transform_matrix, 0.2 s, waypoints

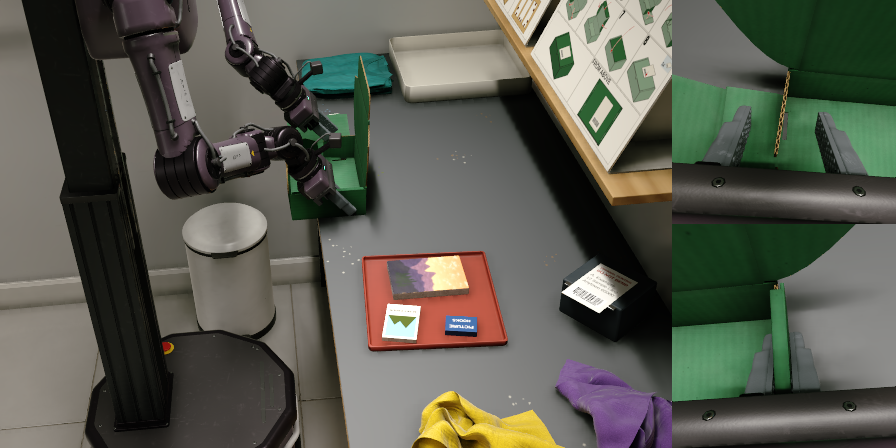R 403 -49 822, 62 0 -78, -1 -100 0, 9. L 390 178 868, 65 0 -76, 0 -100 0, 54. Base. Camera 277 -1600 1870, 5 82 -57, 100 -9 -4
right matrix: 0.784 -0.005 0.621 0.403 -0.006 -1.000 0.000 -0.049 0.621 -0.004 -0.784 0.822; gripper: 0.009
left matrix: 0.763 -0.002 0.646 0.390 -0.002 -1.000 -0.001 0.178 0.646 0.000 -0.763 0.868; gripper: 0.054
base: 0.000 0.000 0.000

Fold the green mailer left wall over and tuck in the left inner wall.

right matrix: 0.766 -0.003 0.643 0.403 -0.001 -1.000 -0.003 -0.052 0.643 0.002 -0.766 0.814; gripper: 0.007
left matrix: 0.734 -0.002 0.679 0.364 0.001 -1.000 -0.005 0.188 0.679 0.004 -0.734 0.901
